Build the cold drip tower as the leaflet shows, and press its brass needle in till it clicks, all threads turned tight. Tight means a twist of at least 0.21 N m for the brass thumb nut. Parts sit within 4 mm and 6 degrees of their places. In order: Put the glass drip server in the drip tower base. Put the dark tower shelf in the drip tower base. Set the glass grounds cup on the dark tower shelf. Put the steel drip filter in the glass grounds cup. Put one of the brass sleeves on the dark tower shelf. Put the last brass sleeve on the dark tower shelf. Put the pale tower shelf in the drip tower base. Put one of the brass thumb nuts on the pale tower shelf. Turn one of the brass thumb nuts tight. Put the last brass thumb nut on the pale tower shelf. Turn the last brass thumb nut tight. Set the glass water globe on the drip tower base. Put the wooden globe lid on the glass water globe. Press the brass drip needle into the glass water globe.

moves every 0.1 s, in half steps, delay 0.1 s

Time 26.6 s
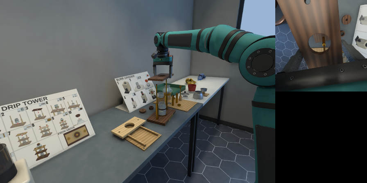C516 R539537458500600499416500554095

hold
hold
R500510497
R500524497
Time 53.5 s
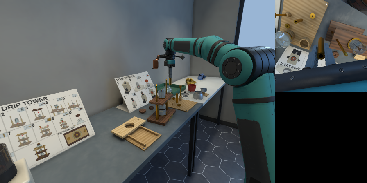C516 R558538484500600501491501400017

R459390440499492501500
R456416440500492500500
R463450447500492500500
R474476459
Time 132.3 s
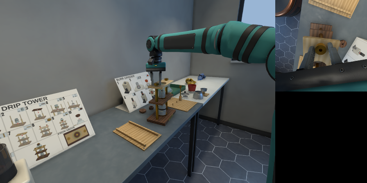C516 R526544437500600500400500501035

R500498497500344500500
R500498497500344500500
R501498499500344500500
R501496499500342500500
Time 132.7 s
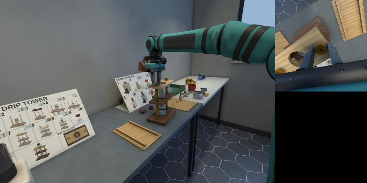C516 R526544437500600500432500427035

R503496497500342500500
R500498497499342501500
R500498497499344501500
R500498497499344501500
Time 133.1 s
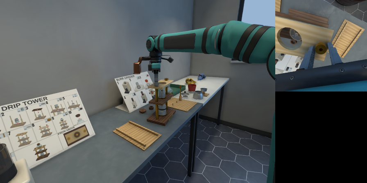C516 R526544437500600500509500400035

R500498497500344500500
R502498496500342500500
R502496496500342500500
R500496497500342500500
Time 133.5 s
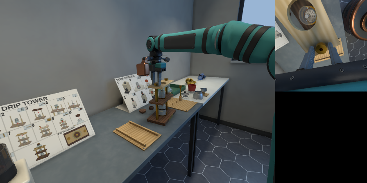C516 R526544437500600500573500432035

R501496499500348500500
R501498499500386500500
R500500497500436500481
R500500497500512500500
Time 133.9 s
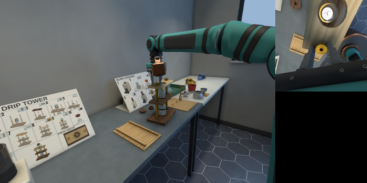C516 R526544437499600500600501499035

R500500497501576499500
R500500497500624500500
R500500497500646500500
R500500497500656500500
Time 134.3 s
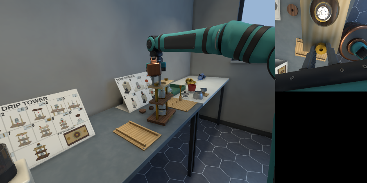C516 R526544437500600500590500456026

R500500497500656500500
R500500497500658500500
R500500497500658500500
R500498497500658500500
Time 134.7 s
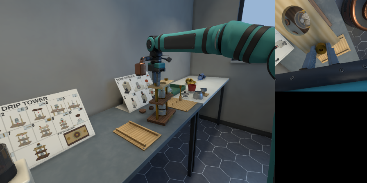C516 R526544437500600500528500404026

R500498497500658500500
R500498497500658500500
R499498496500658500500
R499498496500658500500
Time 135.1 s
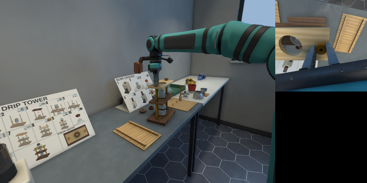C516 R526544437500600500447500415026

R499498496500658500500
R499498496500658500500
R499498496500656500500
R499498496500656500500
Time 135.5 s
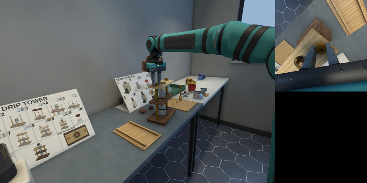C516 R526544437500600500402500482026

R499498496500656500500
R499498496500658500500
R499498496500658500500
R499498496500658500500
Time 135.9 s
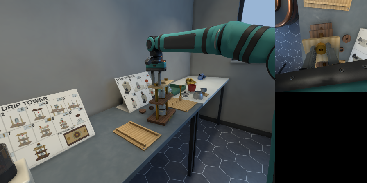C516 R526544437500600500421500561026

R499498496500658500500
R499498496500656500500
R499498496500656500500
R499498496500656500500
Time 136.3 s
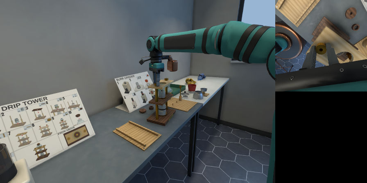C516 R526544437500600500492500600026

R499498496500652500500
R499498496500616500500
R499498496500570500500
hold
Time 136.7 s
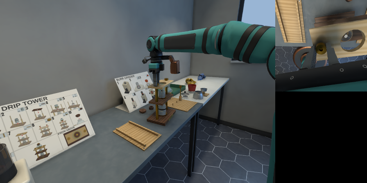C516 R526544437500600500556500583026

hold
hold
hold
R500498497
hold
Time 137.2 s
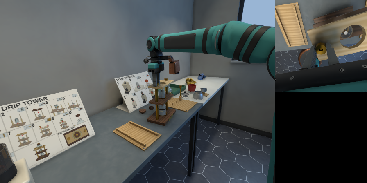C516 R526544437500600500560500580026

hold
hold
R500498497500500500500
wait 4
R500498497500456500510
R499498496500410500509
R499498496500370500500
R500496497500354500500
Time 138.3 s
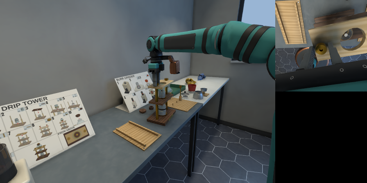C516 R526544437500600500538500592035

R500496497500346500500
R500496497501344501500
R500498497501344501500
R502496496501344501500
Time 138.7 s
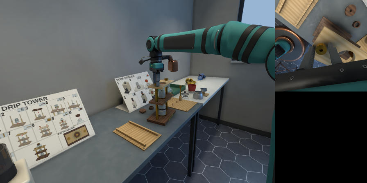C516 R526544437500600499460501592035

R502498496503344500500
R500496497503342500500
R500498497501342501500
R500496497500342500500
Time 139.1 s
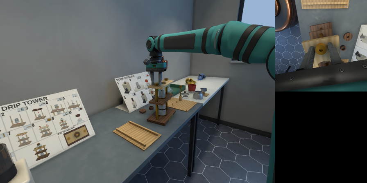C516 R526544437500600500405500532035

R503498497500342500500
R502498496500344500500
R502498496500344500500
R500496497500344500500
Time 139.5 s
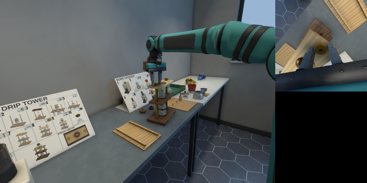C516 R526544437500600500413500451035

R500496497500342500500
R501496499499342501500
R501498499499342501500
R501498499499344501500
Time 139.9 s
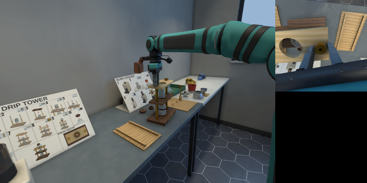C516 R526544437500600500478500402035

R500498497500344500500
R500498497500344500500
R500498497500342500500
R500498497500342500500
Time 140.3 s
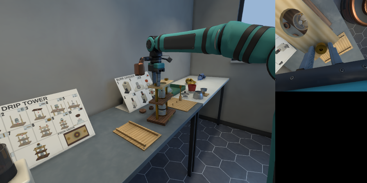C516 R526544437500600500557500418035

R500496497500342500500
R502496496500348500500
R502498496500386500500
R500500497500436500481
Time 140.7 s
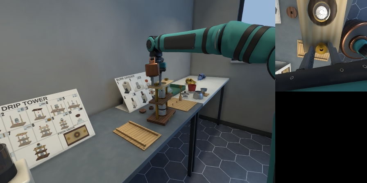C516 R526544437500600500599500487035

R500500497500512500500
R500500497500576500500
R499498499500624500500
R500498497500646500500
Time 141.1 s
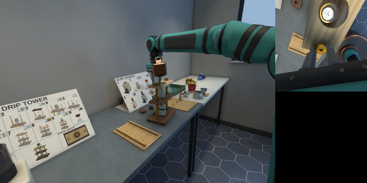C516 R526544437500600500599500483027

R500498497500656500500
R500498497500658500500
R500498497500658500500
R500498497500656500500
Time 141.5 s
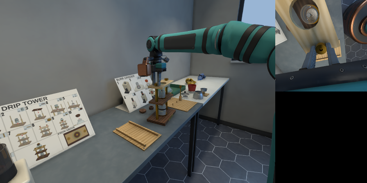C516 R526544437500600500555500417027

R500498497500656500500
R500498497500656500500
R500498497500658500500
R502498496500658500500
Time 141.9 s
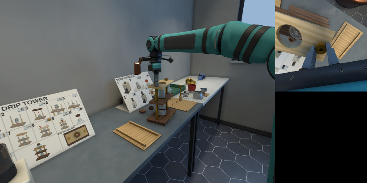C516 R526544437500600500476500403027

R502498496500658500500
R502498496500658500500
R500498494500656500500
R500498494500656500500
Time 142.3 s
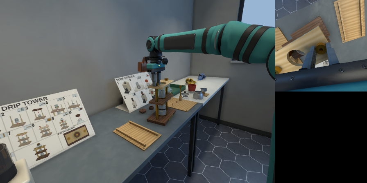C516 R526544438500600500417500444027

R500498494500656500500
R499498496500658500500
R499498496500658500500
R499498496500658500500
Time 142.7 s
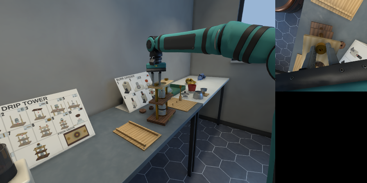C516 R526544438500600500406500534027

R499498496500658500500
R499498496500656500500
R499498496500656500500
R499498496500656500500
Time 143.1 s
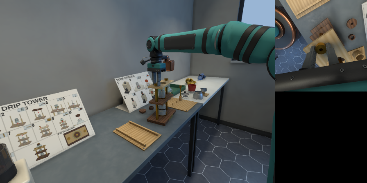C516 R526544437500600500462500592027

R499498496500658500500
R499496496500652500500
R497496497500616500500
R497496497500570500500
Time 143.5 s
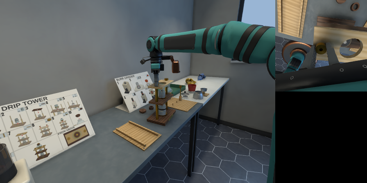C516 R526544437500600500542500591027

hold
hold
hold
R497496497501500501500
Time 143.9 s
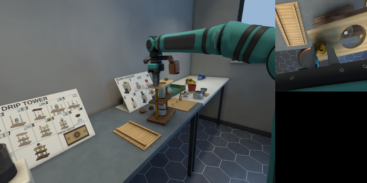C516 R526544437501600500560500580027

hold
hold
R500498497500500500500
hold
hold
hold
R500498497500500500500
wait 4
R500498497500500500500
hold
hold
hold
R500498497501458501510
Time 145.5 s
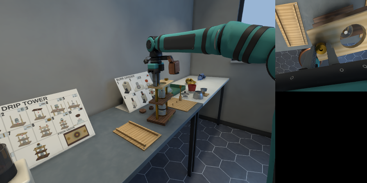C516 R526544437501600500561500579027

R497496497501420501509
R499496496501382501500
R500496497500362500500
R500496497500352500500
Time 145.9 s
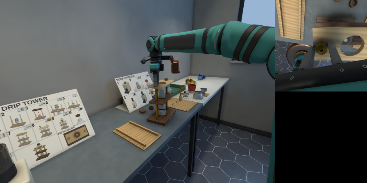C516 R526544437500600500516500599036

R500498497500346500500
R500498497500344500500
R502498496501344501500
R502496496501344501500
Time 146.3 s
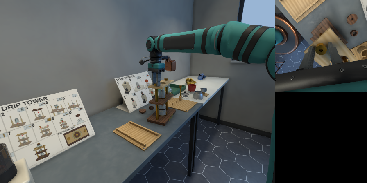C516 R526544437500600500438501579036

R502496496501342501500
R500496497500342500500
R500498497500342500500
R500498497500344500500
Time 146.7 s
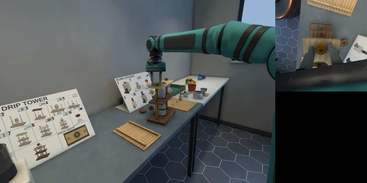C516 R526544437500600500400500507036

R500498497501344501500
R501496499501344501500
R501496499501342501500
R503498497500342500500
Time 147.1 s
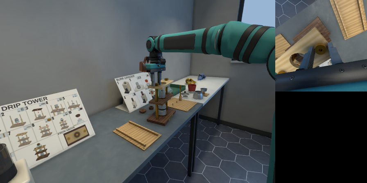C516 R526544437500600500428500431036

R502498496500342500500
R502498496500372500500
R500498497500418500480
R500500497500486500500
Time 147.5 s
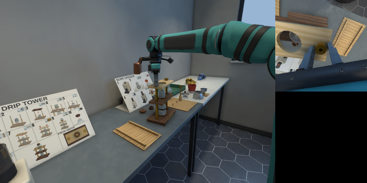C516 R526544437500600500491500400032

R500500497500550500500
R500500497500598500500
R500500497499624501500
R500500497499636501500
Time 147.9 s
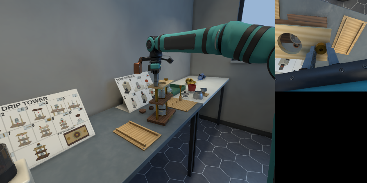C516 R526544437500600500458500409027

R500500497500640500500
R500500497500640500500
R500498497500640500500
R500498497500640500500
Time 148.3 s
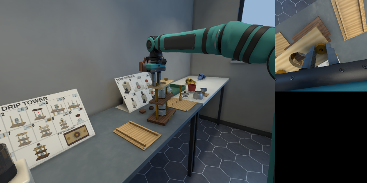C516 R526544437500600500408500460027

R500498497500640500500
R500498497500640500500
R499498496500638500500
R499498496500638500500
